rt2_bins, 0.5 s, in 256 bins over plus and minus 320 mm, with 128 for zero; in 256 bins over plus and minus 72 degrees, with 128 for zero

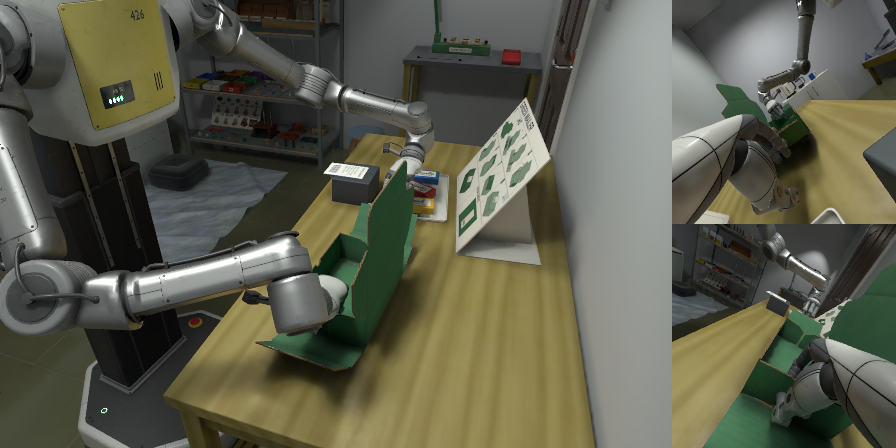R 569 -80 789, -15 20 -97, 0 98 20, 0, tips 18 42 123, 20 56 123, 7 49 67, -10 47 58. L 563 324 811, 2 -45 -89, -4 89 -46, 45, tips 14 -20 134, 26 -81 135, 6 -81 135, -10 -43 71. Base. Camera 875 -633 1403, -37 76 -54, 90 44 0

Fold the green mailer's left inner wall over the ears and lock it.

0 128 128 128 128 128 128 255 128 128 128 128 128 128 128 128 128 128 128 128 129 108 129 118 128 128 145 128 128 128 128 128 128 128 128 128 128 128 128 128 128 128
